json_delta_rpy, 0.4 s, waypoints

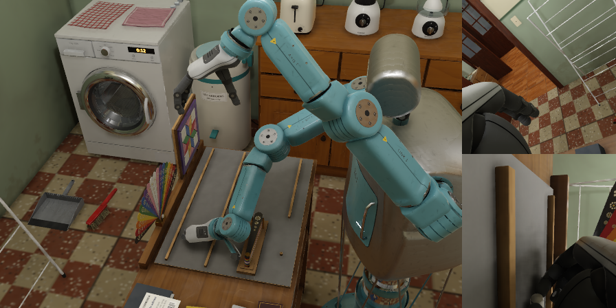R 597 -147 11, 4 -70 -72, 100 0 6, 3, tips 17 33 107, 18 58 108, 6 44 74. L 534 51 636, 0 0 -100, -100 0 0, 96, tips 15 12 123, 21 -106 124, 4 -106 125. Base. Camera 574 944 1225, -7 -77 -63, -99 12 -4

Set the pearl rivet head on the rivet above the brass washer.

{"right": {"position": {"x": 0.1, "y": -0.7, "z": 2.3}, "rotation": {"roll": 0.3, "pitch": -0.1, "yaw": 0.0}, "grip": 0.00, "thumb": {"thumb_x": 1.0, "thumb_y": 1.9, "thumb_z": -2.0}, "index": {"index_x": 1.0, "index_y": -3.0, "index_z": -2.6}, "middle": {"middle_x": 0.0, "middle_y": 0.1, "middle_z": -4.5}}, "left": {"position": {"x": 0.3, "y": -0.2, "z": -0.1}}, "base": {"forward": -0.1, "left": 0.0, "turn_left": 0.0}}
